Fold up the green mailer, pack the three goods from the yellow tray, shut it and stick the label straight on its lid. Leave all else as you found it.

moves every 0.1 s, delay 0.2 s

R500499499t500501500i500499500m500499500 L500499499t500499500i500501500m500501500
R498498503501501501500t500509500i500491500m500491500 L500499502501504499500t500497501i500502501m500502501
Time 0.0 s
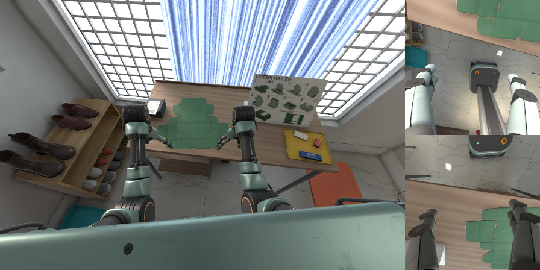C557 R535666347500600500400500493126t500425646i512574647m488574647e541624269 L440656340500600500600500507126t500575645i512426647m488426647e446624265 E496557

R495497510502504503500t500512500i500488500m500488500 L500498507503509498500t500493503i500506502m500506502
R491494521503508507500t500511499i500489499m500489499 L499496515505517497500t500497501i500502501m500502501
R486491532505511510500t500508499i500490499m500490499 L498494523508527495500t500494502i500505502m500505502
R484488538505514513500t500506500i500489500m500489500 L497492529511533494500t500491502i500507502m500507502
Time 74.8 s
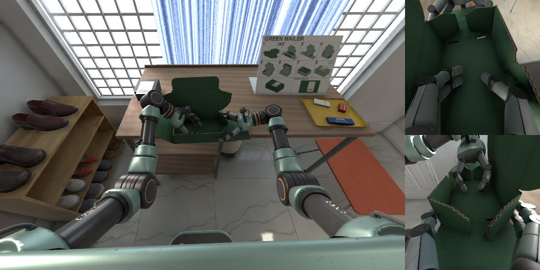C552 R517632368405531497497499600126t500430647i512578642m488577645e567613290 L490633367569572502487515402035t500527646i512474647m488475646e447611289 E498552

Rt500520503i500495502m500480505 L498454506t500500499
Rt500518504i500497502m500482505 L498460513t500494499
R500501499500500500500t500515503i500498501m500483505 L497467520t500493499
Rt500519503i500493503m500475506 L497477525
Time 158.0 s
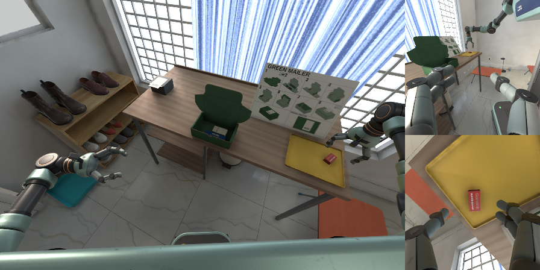C552 R652642340499600500446500584087t500448645i512551646m488551646e621588267 L420625319600504505504514401066t500542646i512459646m488459647e377605241 E498552

hold
R499499499
hold
R499499499
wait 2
R499501500t500506500i500493500m500493500
R499504500t500512500i500487500m500487500
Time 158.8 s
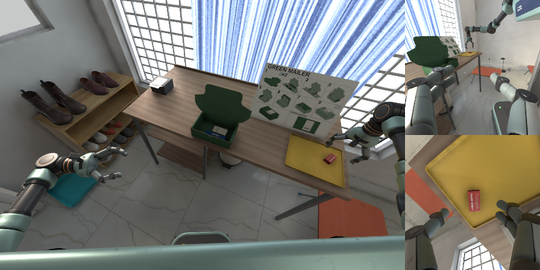C552 R651642341500600500446500584087t500448645i512551646m488551646e621589267 L420625319600504505504514401066t500542646i512459646m488459647e377605241 E498552

R499508500i500487500m500487500
R499511500501500500500t500507500i500488500m500487500
R499513500t500504500i500495500m500495500
R499513499501499500500t500504500i500495500m500495500
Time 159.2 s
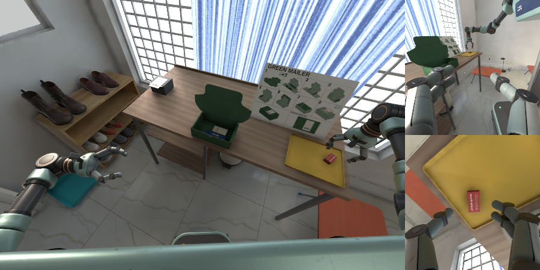C552 R651644341500600500446500584066t500457645i512541646m488541646e620590268 L420625319600504505504514401066t500542646i512459646m488459647e377605241 E498552

R499512499t500504500i500496500
R499511499t500505500
R500509500t500505500
R500508499i500498500m500497500
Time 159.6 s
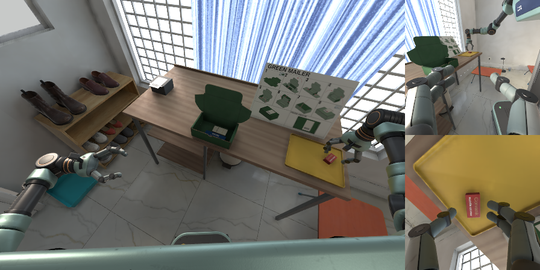C552 R651650341500600501445499584054t500462645i512534646m488533646e619592268 L420625319600504505504514401066t500542646i512459646m488459647e377605241 E498552

R500508499i500499500m500499500
R500507499
R499505499
R499504499
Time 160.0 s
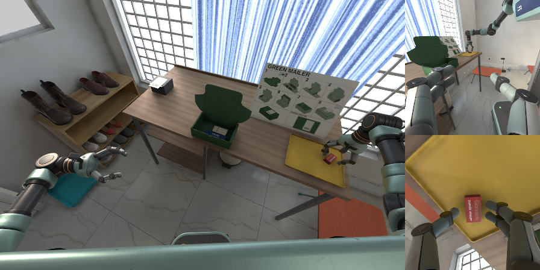C552 R651654341500600501445499584048t500467645i512531646m488531646e618593268 L420625319600504505504514401066t500542646i512459646m488459647e377605241 E498552

R500504499
R500504499
R500503499
hold
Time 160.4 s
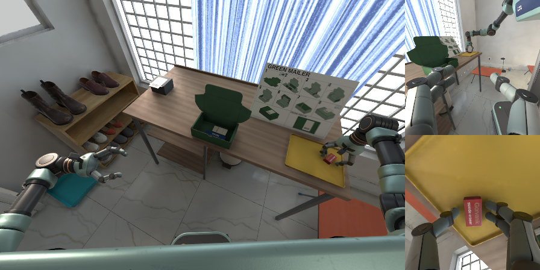C552 R651657341500600501445499584047t500467645i512531646m488532646e617594269 L420625319600504505504514401066t500542646i512459646m488459647e377605241 E498552

hold
R500500500
hold
hold
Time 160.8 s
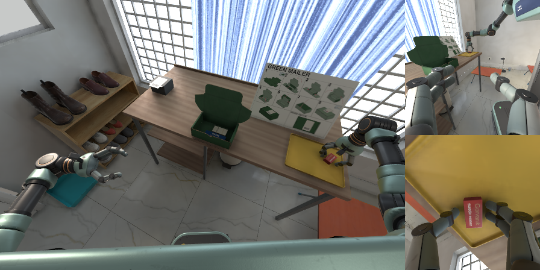C552 R651658341500600501445499584047t500467645i512531646m488532646e617595269 L420625319600504505504514401066t500542646i512459646m488459647e377605241 E498552

Rt500504500i500496500m500496500
Rt500512500i500488500m500489500
R500500499500500501500m500489500
Rt500512500i500489500m500489500
Rt500503499i500498499m500498499
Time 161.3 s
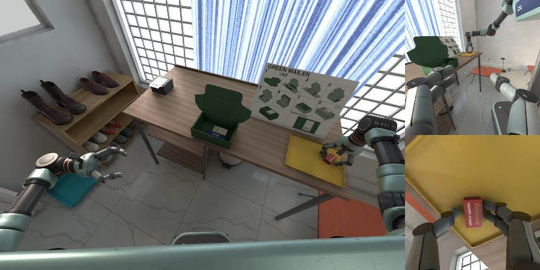C552 R651657341500600501445499584039t500471645i512527647m488528646e617595269 L420625319600504505504514401066t500542646i512459646m488459647e378605241 E498552

R499501499t500505498i500497499m500497499
Rt500508497i500495498m500495498
hold
Rt500509497i500493498m500494498
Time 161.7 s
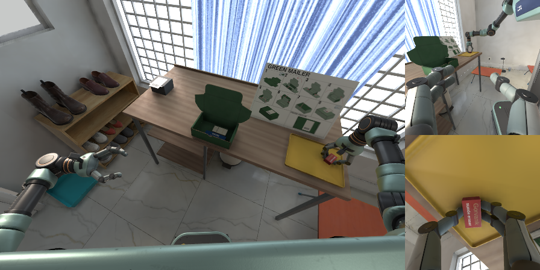C552 R651657341499600501445499584028t500476645i512522647m488522646e617594270 L420625319600504505504514401066t500542646i512459646m488459647e378605241 E498552

hold
Rt500508498
R500499499m500494499
R500496499
R499491499
R496481500501500500500
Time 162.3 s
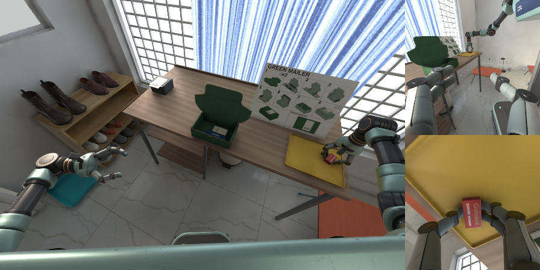C552 R651657341499600501445499584027t500477645i512521646m488522646e617594269 L420625319600504505504514401066t500542646i512459646m488459647e377605241 E498552

R491472501503499500500
R479471503507497501500
R465474505510495502500
R450478508512493503500
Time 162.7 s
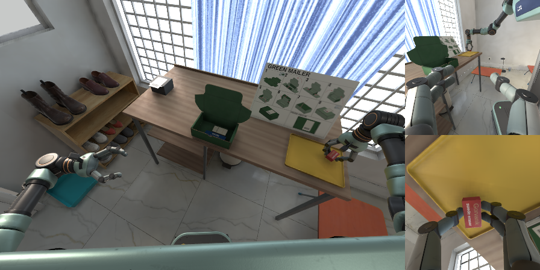C552 R648649342499600504444496583027t500477645i512521646m488522646e619592266 L420625319600504505504514401066t500542646i512459646m488459647e377605241 E498552

R441483510513492504500
R437487511513493503500
R435487512512493503500
R436488513510493502500
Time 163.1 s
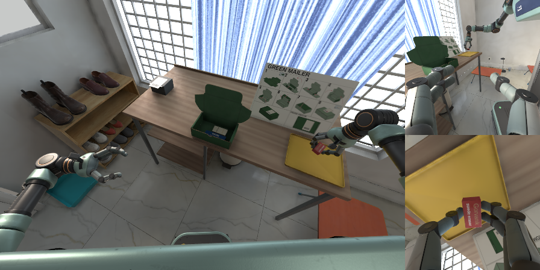C552 R626641347495598521437481575027t500477645i512521646m488522646e625588256 L420625319600504505504514401066t500542646i512459646m488459647e377605241 E498552

R436490514508494501500
R438491514506494500500
R438491515505494500500
R437492516504494500500
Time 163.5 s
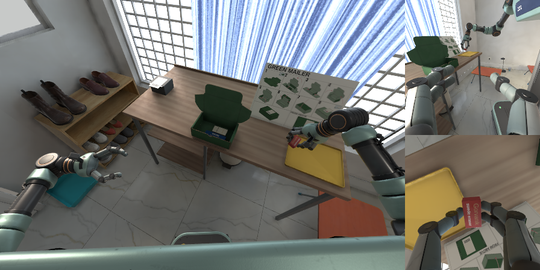C552 R599637353491594533431470566027t500477645i512521646m488522646e619597256 L420625319600504505504514401066t500542646i512459646m488459647e377605241 E498552

R438494516502495499500
R439495517500495498500
R439495519499494497500
R441497521496494496500
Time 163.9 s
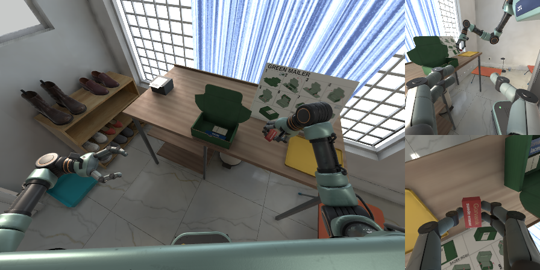C552 R572634360489593536425468558027t500477645i512521646m488522646e594616268 L420625319600504505504514401066t500542646i512459646m488459647e377605241 E498552

R439499523494494496500
R440501526492494495500
R443503528489493495500
R453504527488493495500
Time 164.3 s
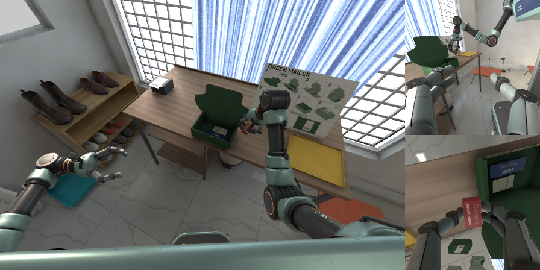C552 R547633370491595529419476553027t500477645i512521646m488522646e558619283 L420625319600503505504514401066t500542646i512459646m488459647e378605241 E498552

R467504524489494495500
R474505522490495496500
R479505518491495497500
R482504516491496498500
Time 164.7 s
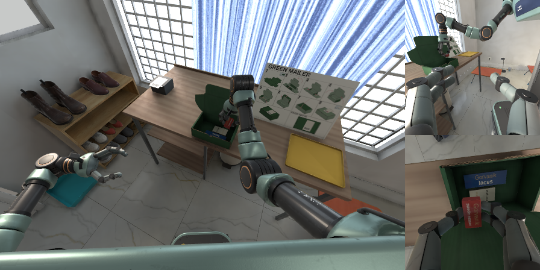C552 R529635381497599511412492547027t500477645i512521646m488522646e540605298 L420625319600503505504514401066t500542646i512459646m488459647e378605240 E498552

R491503509494498498500
R497501503
hold
R501499498501500501500
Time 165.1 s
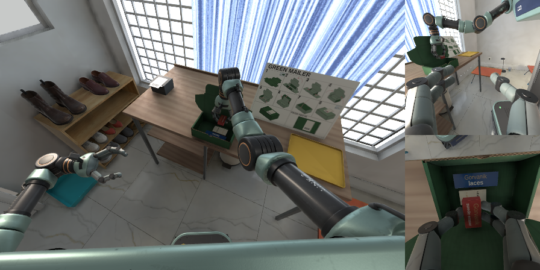C552 R522637387500600499410501544027t500477645i512521646m488522646e537590309 L420625319600503505504514401066t500542646i512459646m488459647e378605240 E498552

hold
hold
hold
hold
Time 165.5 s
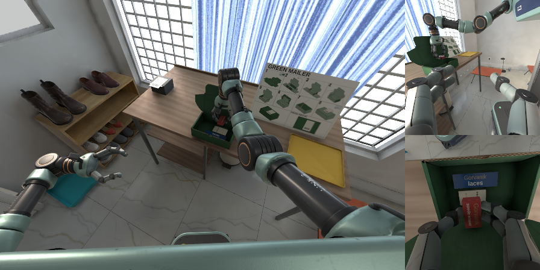C552 R522637387500600500410500544027t500477645i512521646m488522646e537590309 L420625319600503505504514401066t500542646i512459646m488459647e378604240 E498552

R502499498
R503499498
hold
hold
R501502499
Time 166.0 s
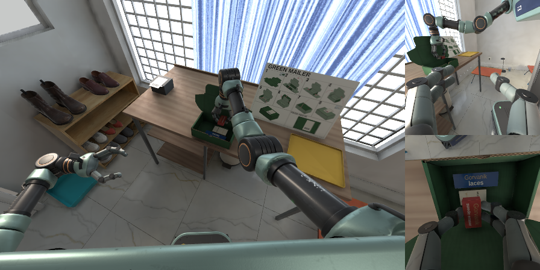C552 R522637387500600500410499544027t500477645i512521646m488522646e537590309 L420625319600503505504514401066t500542646i512459646m488459647e378605240 E498552

R501507499
R500516499
R500522499
R501525499
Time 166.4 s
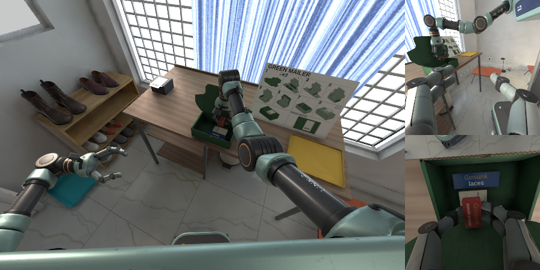C552 R522640387500600500410500544027t500477645i512521646m488522646e537590309 L420625319600503505504514401066t500542646i512459646m488459647e378605240 E498552

R501525499
R501521499
R501515499
R501509499
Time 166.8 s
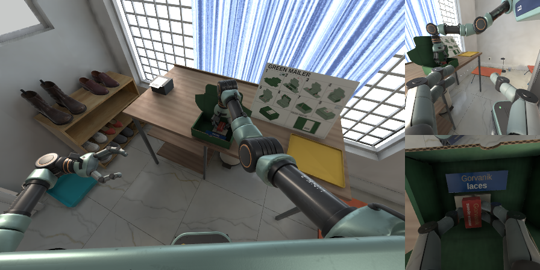C552 R522651387500600500410500544027t500477645i512521646m488522646e538591308 L420625319600503505504514401066t500542646i512459646m488459647e378605240 E498552

R501504498
hold
hold
R501500499
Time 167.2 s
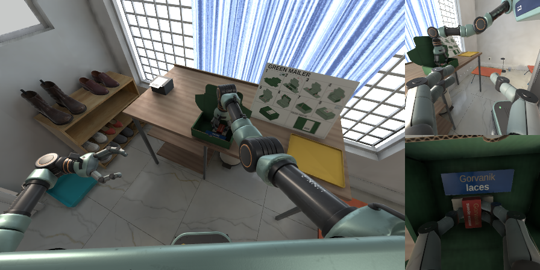C552 R522655387500600500410500544027t500477645i512521646m488522646e538591308 L420625319600503505504514401066t500542646i512459646m488459647e378605240 E498552

hold
hold
Rt500506498i500496499m500495498 L502498501
Rt500502500i500498500m500498500 L504497503500499500500
Rt500499500i500501500m500501500 L506495506
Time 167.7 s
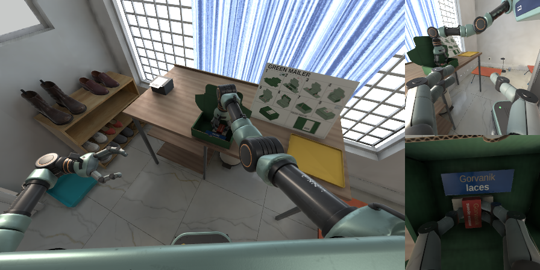C552 R522655387500600500410500544027t500477645i512521646m488522646e538591309 L420625319600503505504514401066t500542646i512459646m488459647e378605240 E498552

Rt500498500i500502500m500502500 L507494508500499500500
R501497498t500497500i500504500m500503500 L508494510500498500500
R501492498t500496500i500505500m500504500 L509494510500497500500
R501481499t500494500i500506500m500506500 L509493510
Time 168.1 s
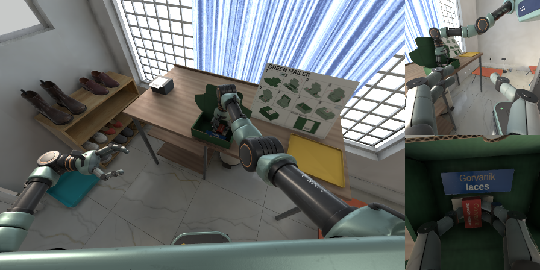C552 R522655387500600500410500544030t500476645i512522647m488523647e538591309 L422623322600503506505514401066t500542646i512459646m488459647e379606242 E498552

R501471498 L509493510500498500500
R502465497501498502500 L509493510500498500500
R505463496503496504500m500501500 L508493509500498501500
R510466493507493507500 L508493509501498501500
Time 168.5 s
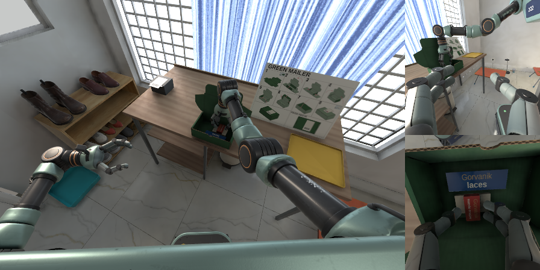C552 R522648387500600500410499544041t500470645i512528647m488528647e538592308 L425621327600503509508513401066t500542646i512459646m488459647e380607244 E498552

R514468490511490511500 L509493509501498500500
R518471488513487515500 L509493509500498500500
R522472488515485517500 L509493510500498500500
R524472488516483518500 L509494511500498500500
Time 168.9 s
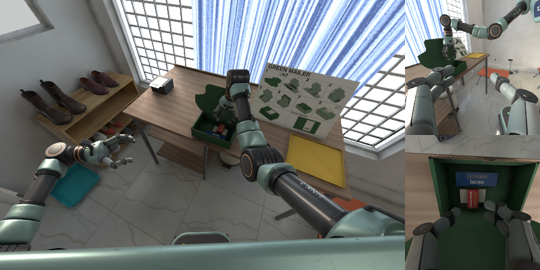C552 R525633384489599510407486534043t500469645i512529647m488529647e541600303 L428619331599503512511514402066t500542646i512459646m488459647e382608246 E498552

R525471488517483518500 L509493511500498500500
R525471489516483518500 L509493510500497500500
R526472490516482518500 L509493510
R526472491516482518500 L509493510500498500500
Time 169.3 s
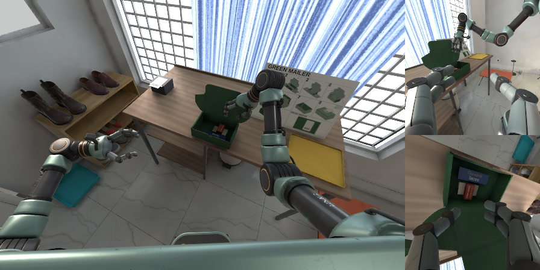C552 R534621380461588527409458505043t500469645i512529647m488529647e558609296 L432616336599503514514514402066t500542646i512459646m488459647e384610249 E498552

R526472492516482519500 L508493511500498500500
R526474494515482519500 L508494510500498500500
R525475495515482518500 L508494510500498500500
R524475497515482518500 L508494510500498500500
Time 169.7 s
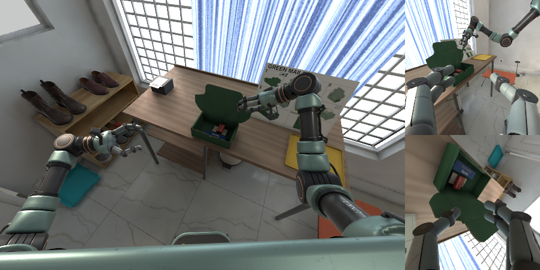C552 R544609377433567531426440470043t500469645i512529647m488529647e584609289 L435614341598503517517513402066t500542646i512459646m488459647e387612252 E498552

R523476498515482519500 L508493510500498500500
R521478498515483518500 L507493509501498500500
R520480499514484517500 L507494509500498500500
R514485499511487513500 L505495507500498500500
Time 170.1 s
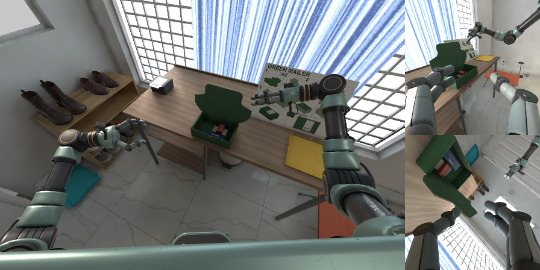C552 R554598375411540522455434440043t500469645i512529647m488529647e596602288 L438611346598503520519513403066t500542646i512459646m488459647e390613255 E498552

R508490499507491509500 L504496505
R503494499504495505500
hold
R500499498
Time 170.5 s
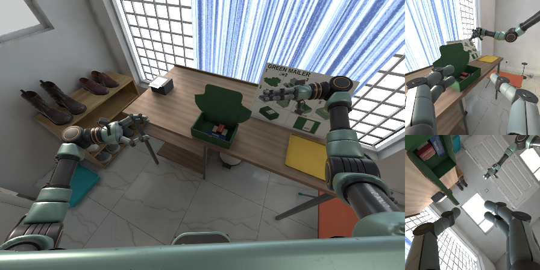C552 R561591375402518509481439423043t500469645i512529647m488529647e596595294 L441609349597503522522514403066t500542646i512459646m488459647e392614257 E498552

R500499498
hold
hold
hold
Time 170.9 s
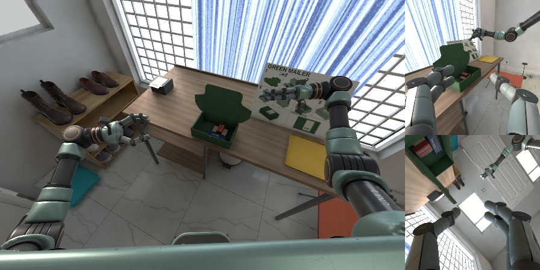C552 R561591375402517508483439422043t500469645i512529647m488529647e596594295 L441610350597503522522514403066t500542646i512459646m488459647e392614257 E498552

R499499499 L499499499
hold
R499499499
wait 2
B500502498
B502506491
B505514479
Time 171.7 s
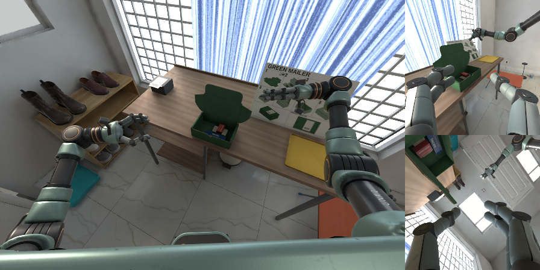C552 R561591375402517508483439422043t500469645i512529647m488529647e595594295 L441610350597503522522514403066t500542646i512459646m488459647e392614257 E498552

B509522465
B512530453
B514536444
B516541436
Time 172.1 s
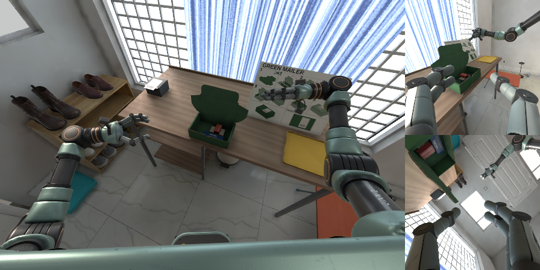C552 R560591375402517508484439422043t500469645i512529647m488529647e594594296 L440609350597503522522514403066t500542646i512459646m488459647e391614258 E498552

B518544430
B520547425
B520547424
B520548423
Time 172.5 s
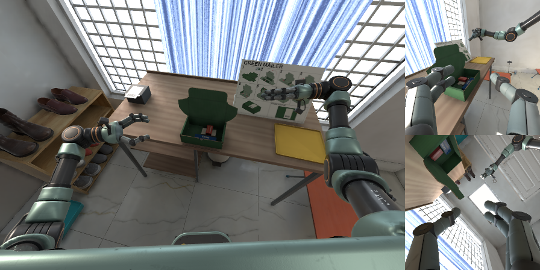C552 R561591375402517508483439422043t500469645i512529647m488529647e595594296 L441609350597503522522514403066t500542646i512459646m488459647e392614258 E498552

B519545427
B518544430
B516538440
B513533447
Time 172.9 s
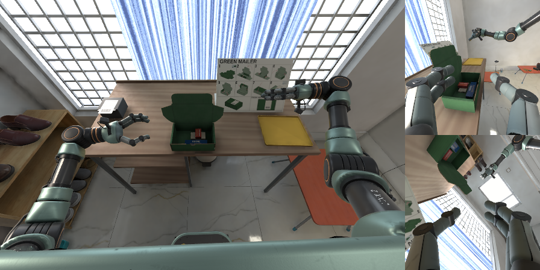C552 R561591375402517508483439422043t500469645i512529647m488529647e595594296 L441609350597503522522514403066t500542646i512459646m488459647e392614258 E498552

B510526458
B507518470
B504511482
hold
